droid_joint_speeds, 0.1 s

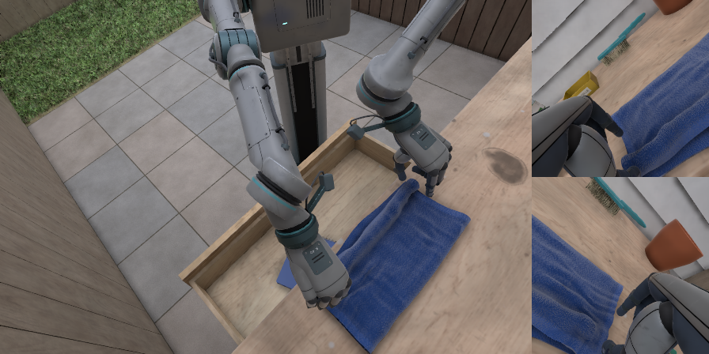R joints 98 -9 -13 13 40 -58 -13, 789 -92 220, 5 -11 -99, 89 46 -1, 18, tips 15 22 122, 15 73 123, 6 36 87, -8 32 78, -18 32 70. L joints 121 26 51 96 49 85 -98, 617 131 213, 5 4 -100, -81 -58 -7, 24, tips 15 -18 122, 15 -77 123, 6 -36 87, -9 -32 78, -18 -32 70. Torso joints 770. Camera 938 -114 799, -57 -8 -82, 12 98 -17

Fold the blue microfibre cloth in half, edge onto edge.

[0.03, -0.01, 0.00, 0.06, 0.00, 0.03, -0.02, 0.81, 0.000, 0.000, 0.000, 0.000, 0.000, 0.000, 0.000, 0.000, 0.000, 0.000, 0.000, 0.000, 0.000, 0.000, 0.000, -0.13, -0.04, -0.07, 0.00, -0.11, -0.08, 0.16, 0.74, 0.000, 0.000, 0.000, 0.000, 0.000, 0.000, 0.000, 0.000, 0.000, 0.000, 0.000, 0.000, 0.000, 0.000, 0.000, 0.000]
